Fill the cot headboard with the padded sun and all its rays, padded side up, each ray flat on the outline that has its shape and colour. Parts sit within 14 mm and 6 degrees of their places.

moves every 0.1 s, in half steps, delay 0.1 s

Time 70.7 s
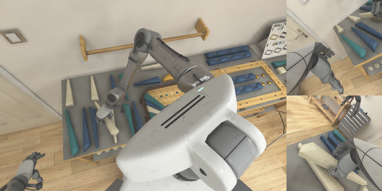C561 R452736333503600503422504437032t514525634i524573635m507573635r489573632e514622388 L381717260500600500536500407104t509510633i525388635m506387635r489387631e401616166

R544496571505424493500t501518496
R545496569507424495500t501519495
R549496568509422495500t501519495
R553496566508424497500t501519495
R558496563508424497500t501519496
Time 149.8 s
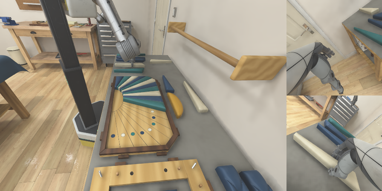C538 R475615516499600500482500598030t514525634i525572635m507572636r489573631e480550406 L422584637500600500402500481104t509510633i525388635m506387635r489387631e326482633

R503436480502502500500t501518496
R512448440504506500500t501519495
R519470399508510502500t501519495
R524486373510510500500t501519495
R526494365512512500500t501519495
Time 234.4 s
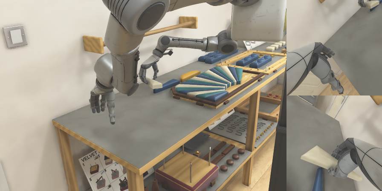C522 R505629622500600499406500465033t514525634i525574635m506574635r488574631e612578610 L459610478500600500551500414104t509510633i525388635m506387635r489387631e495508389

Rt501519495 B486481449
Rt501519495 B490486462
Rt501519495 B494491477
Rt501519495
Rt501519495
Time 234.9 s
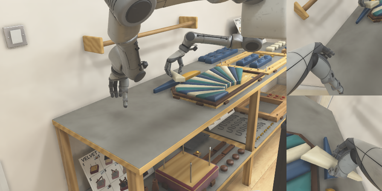C522 R539629642499600499402499481033t514525634i525574635m506574635r488574631e642578612 L471610508500600500536500407104t509510633i525388635m506387635r489387631e490508414

Rt501519495
Rt501519495
Rt501519495
Rt501519495
Rt501519495
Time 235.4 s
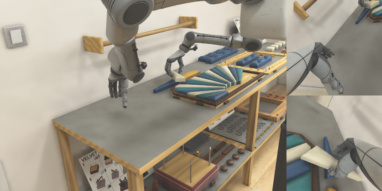C522 R539629641500600499402500481033t514525634i525574635m506574635r488574631e642578612 L470610508500600500536500407104t509510633i525388635m506387635r489387631e490508414

Rt501519495
Rt501519495
Rt501519495
Rt501519495
R514498501500494500500t501519495
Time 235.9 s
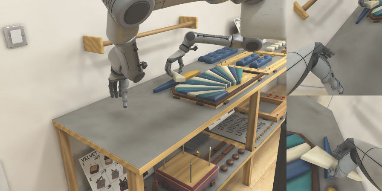C522 R539629641500600499402500481033t514525634i525574635m506574635r488574631e642578612 L470610508500600500536500407104t509510633i525388635m506387635r489387631e490508414

R527498501501486498500t501519495
R546496503501474496500t500519495
R565496505502462494500t500519495
R588494508503448492500t500519495
R608494509503436490500t500519495
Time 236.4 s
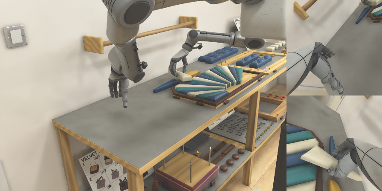C522 R548629642503600501407503463033t514525634i525574635m506574635r488574631e648575616 L470610508500600500536500407104t509510633i525388635m506387635r489387631e490508414

R619492510506430489500t500519495
R623492508509426489500t500519495
R626494508509426489500t500519495
R626496508507426491500t500519495
R628498509511426493500t500519495
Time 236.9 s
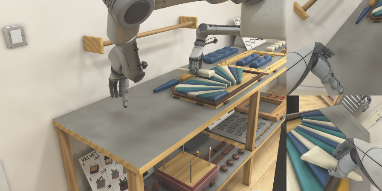C522 R578627645507599513447515416033t514525634i525574635m506574635r488574631e664564626 L470610508500600500536500407104t509510633i525388635m506387635r489387631e490508414

R629498508512426494500t500519495
R630498506511426496500t500519495
R631498509512424497500t500519495i499489498
R631498509513424500500t500519495
R631500509512426501500t500519495e591444488
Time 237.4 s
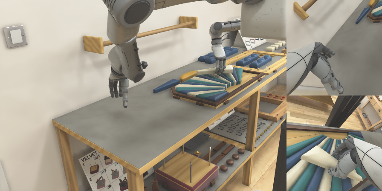C522 R611627647496596526512527404033t514525634i525574635m506575635r488574631e685552629 L470610508500600500536500407104t509510633i525388635m506387635r489387631e490508414

R628500509510428503500t500519495e592438484
R625500510511430506500t500519495e590428480
R611498508508438506500t500519495
R593498508506446505500t500519495
R569500506505460504500t500519495
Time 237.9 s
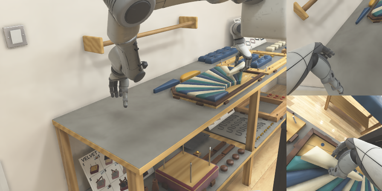C522 R643627650473593526565537434033t514525634i525574636m506575635r488574631e710534624 L470610508500600500536500407104t509510633i525388635m506387635r489387631e490508414

R550500504505472504500t500519495
R529498502503484502500t500519495
Rt500519495
Rt500519495
Rt500519495
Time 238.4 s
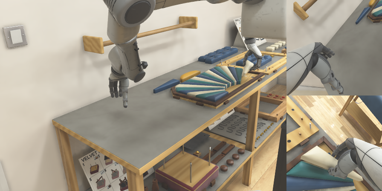C522 R654627651465591521577541452033t514525634i525574636m506575635r488574631e717525622 L470610508500600500536500407104t509510633i525388635m506387635r489387631e490508414

Rt500519495
Rt500519495i499489497
Rt500519495
R501498496t500519495
Rt500519495
Rt500519495
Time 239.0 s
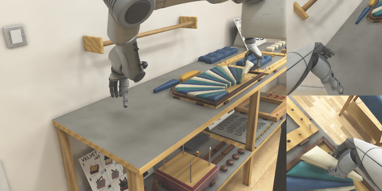C522 R654627651465591522577541452033t514525634i525574636m506575635r488574631e717525622 L470610508500600500536500407104t509510633i525388635m506387635r489387631e490508414

Rt500519495
Rt500519495
R501502498t500519495
R504516495501498498500t500519495r501498500
R505528494502498497500t499516496i499491497
R504534498t499513497i499492498m500496499
R503536500t499512498i499493499m500497499
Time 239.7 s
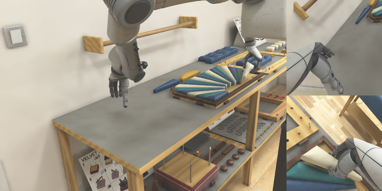C522 R654631650466592522578540453033t514525634i525574635m507575635r489575632e716528621 L470610508500600500536500407104t509510633i525388635m506387635r489387631e490508414

R502530501t499512498
R502522501t499508498i500495499m500498499r500499500
R502514501t500502500i500499500m500499500
R502508501t500500499i500500499m500501500r500501500
Rt500500499i500501500
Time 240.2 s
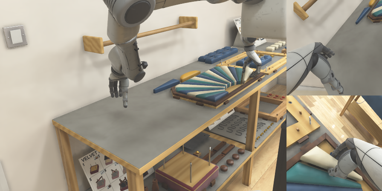C522 R654638651466592522578540453035t514523634i525574636m507574635r489574632e715534620 L470610508500600500536500407104t509510633i525388635m506387635r489387631e490508414

R502500497i500502500m500503500r500502500
R502498497500500503500t500501500i500502500r500502500
R504496498502504504500t500497500i500504499m500507500r500504500
R506494499503508505500t499495501i500506500m500511501r500507500
R504492501502510507500m500511500
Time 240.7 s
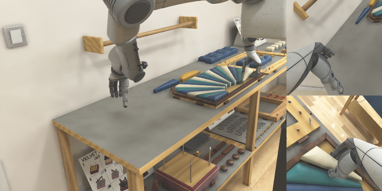C522 R654638652465591524577542452040t514521634i525578635m507576635r489578632e715533620 L470610508500600500536500407104t509510633i525388635m506387635r489387631e490508414

R503494502501508506500t500499500m500511500
R500496503502506504500m500510501
R498496506
R494498508m500507501
R493500509
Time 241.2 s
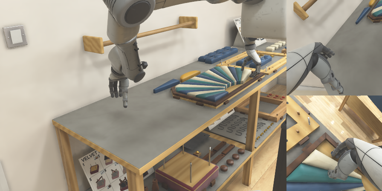C522 R654636653464589527573545448049t513519634i525582636m507586635r489583632e716532620 L470610508500600500536500407104t509510633i525388635m506387635r489387631e490508414

R495498506m500501500
Rm500496500
R500498500m500494500
hold
hold
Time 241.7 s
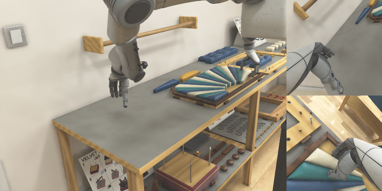C522 R652636655464589527573545448048t513519634i525582636m507584635r489583632e715533620 L470610508500600500536500407104t509510633i525388635m506387635r489387631e490508414

R504484498m500499500
R502466497500502500500
R483454492498514499500e499484507
R460452489497530498500i499501500e484508510
R430468485494550495500
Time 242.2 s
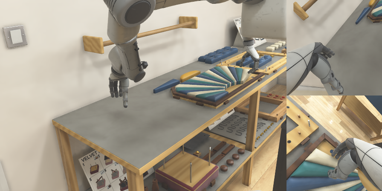C522 R650629654466590529569544443047t513519634i525582636m507583635r489583632e716529621 L470610508500600500536500407104t509510633i525388635m506387635r489387631e490508414

R406486484492566494500t500499500m500501500r499501500
R393498484489574494500
R390500484488576496500i500501500
R390500484490576497500
R391500483488576499500
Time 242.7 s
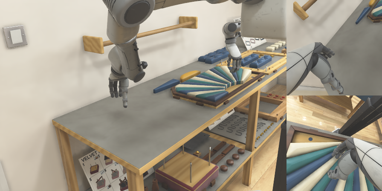C522 R625627650491594534523535409049t513518634i524583636m507584635r488584632e700545626 L470610508500600500536500407104t509510633i525388635m506387635r489387631e490508414

R393500484489576501500
R394502485490576503500
R395502488489574504500
R395502488491576505500t500499500
R397502488492576507500
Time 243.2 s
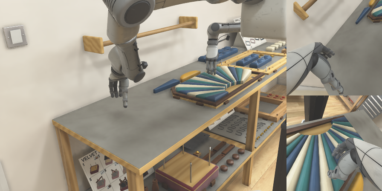C522 R597628646512597522458525413049t513518634i524584636m507584635r488584632e679560626 L470610508500600500536500407104t509510633i525388635m506387635r489387631e490508414

R399502486493576509500e445552469
R400502487494574511500e449554462
R400502487496576512500
R400502487499576512500
R400504487500576513500
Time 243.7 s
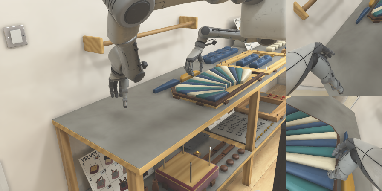C522 R569628642515599504410516460050t513518634i524584636m507584635r488584632e664573618 L470610508500600500536500407104t509510633i525388635m506387635r489387631e490508414

R400504487502576514500
R402502486503576512500
R404502486506574512500e415548415
R407502485508572512500
R420504485508564509500e417526427
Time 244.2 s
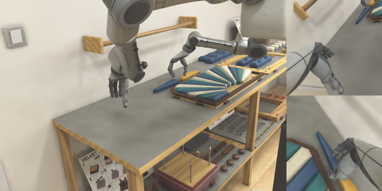C522 R542629639506600496404507528050t513518634i524584636m507584635r488584632e645586602 L470610508500600500536500407104t509510633i525388635m506387635r489387631e490508414

R433502488509552507500e439508462
R454500494508536506500e460496489
R471500498506524505500e476492501
R488500499503514502500e488494506
Re495498503
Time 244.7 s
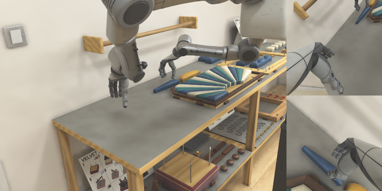C522 R527630636500600499421501561050t513518634i524584636m507584635r488584632e630588592 L470610508500600500536500407104t509510633i525388635m506387635r489387631e490508414

hold
hold
hold
R503498502
R505500504
R505500504
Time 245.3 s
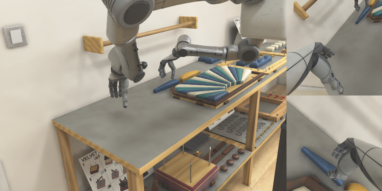C522 R527630637500600499422500562050t513518634i524584636m507584635r488584632e630588593 L470610508500600500536500407104t509510633i525388635m506387635r489387631e490508414

hold
hold
hold
R502510501t500501500e501494508
R502524501503500500500i500498500m500498500r500498500e501496508
R502536501t500502500i500499500m500499500r500497500
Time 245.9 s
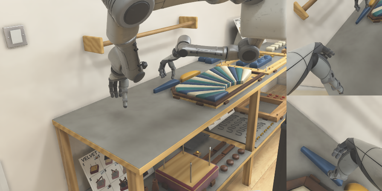C522 R527631637500600499421500562050t513518634i524584636m507584635r488584632e630587593 L470610508500600500536500407104t509510633i525388635m506387635r489387631e490508414

R503544500t500507499i500496499m500498499r500494500
R503542500t500502500i500497500m500497500r500497499
R503534500t501504500i500495500m500495500r500495499e499496504
R503518500t500502501r500494500
R504506501t500503501i500495500m500495500r500496500
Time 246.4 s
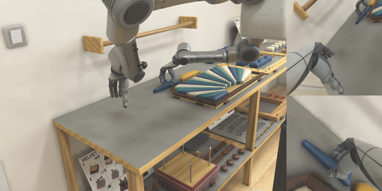C522 R527642637500600500421500562042t514522634i524579635m507580635r488578631e630587593 L470610508500600500536500407104t509510633i525388635m506387635r489387631e490508414

Rt500499500i500495500m500495500r501500500
R503500500i500495500m500495500
Rt501505499i500499500m500500499r500499500
Rt501515498i500497499m500500499
Rt502522496i500494498m500498499r500498500
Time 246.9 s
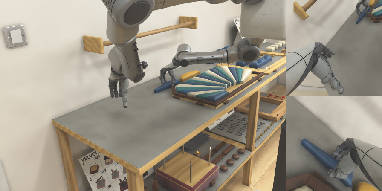C522 R527643637500600501421500562037t514521634i525574636m507574635r489576631e630587593 L470610508500600500536500407104t509510633i525388635m506387635r489387631e490508414

Rt502521496i499491498m500495499r500497499
R501498498t501519495i499489497m500493498r500496499
Rt501518495
Rt501518495
Rt501519496
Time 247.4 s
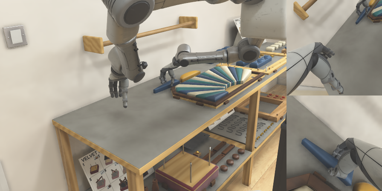C522 R527643637500600501421500562034t514525634i525575635m507575635r489576631e630587593 L470610508500600500536500407104t509510633i525388635m506387635r489387631e490508414

Rt501519496
Rt501519496
R503488500t501519496m500495499
R503474500t501519495
R507454501t501519495i499490498
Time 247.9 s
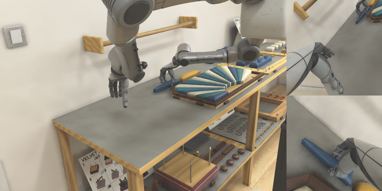C522 R527641637500600501421500562034t514525634i525575635m507575635r489575631e630587593 L470610508500600500536500407104t509510633i525388635m506387635r489387631e490508414

R516436502t501519496
R546438503502498501500t501519496
R592460506503498502500t501519495m499494498
R626480508503496505500t501519495e622512504
R641490509503496505500t501519495e635506500
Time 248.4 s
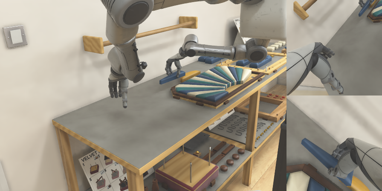C522 R540629638498600503421497561034t514525634i525575635m506575635r489575631e641589595 L470610508500600500536500407104t509510633i525388635m506387635r489387631e490508414

R641494509505498504500t501519495e636498493
R642498508503498502500t501519495
R641498509503496502500t501519495
R641496509505496504500t501519495
R643496509505496504500t501519495
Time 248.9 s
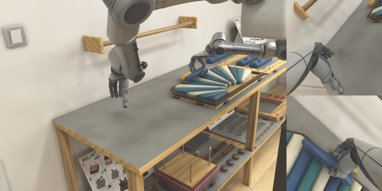C522 R576627640494600507419491558034t514525634i525575635m506575635r488575631e678587592 L470610508500600500536500407104t509510633i525388635m506387635r489387631e490508414

R643496509505496504500t501519496
R643496509505498504500t501519496
R641496509503498505500t501519496
R639498508503498505500t501519495
R641498509505496504500t501519495
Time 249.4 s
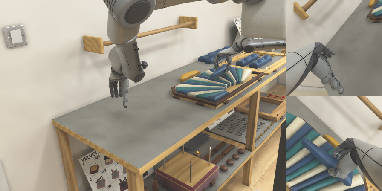C522 R613626642489599511418485555034t514525634i525575635m506575635r488575631e713573583 L470610508500600500536500407104t509510633i525388635m506387635r489387631e490508414

R639498508505496504500t501519495
R637498507505498504500t500519495
R625498507505498504500t500519496
R607498506503498502500t500519496
R583498505502500501500t500519496
